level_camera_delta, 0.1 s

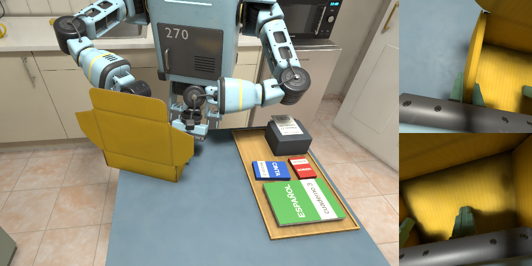R -165 596 608, 8 98 -17, -96 12 26, 0. L -31 592 574, -13 89 -44, -96 0 27, 10. Base. Camera 612, 2 64 77, 100 -3 0

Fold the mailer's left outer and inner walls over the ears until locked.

R499494502501499500500 L500516498499501501490 B500500500
